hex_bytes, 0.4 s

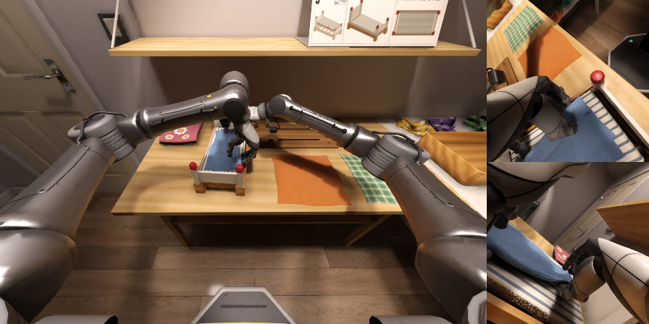R -48 400 577, -44 87 20, -88 -46 7, 30, tips 15 27 134, 25 74 135, 7 74 135, -11 74 131. L -24 401 422, -46 88 7, -88 -47 7, 30, tips 15 -27 134, 25 -74 135, 7 -74 135, -11 -75 131. Base. Head 0 45. Camera 1277, 0 71 70, 100 0 0

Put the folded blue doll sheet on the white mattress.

7E36EF76593180E7B3AB18007E580080280F7F78028127FA7FF8188017FA75379F9487F07EFAA77FF81B8008017DF8008027E28017FF7E4801800800800800800
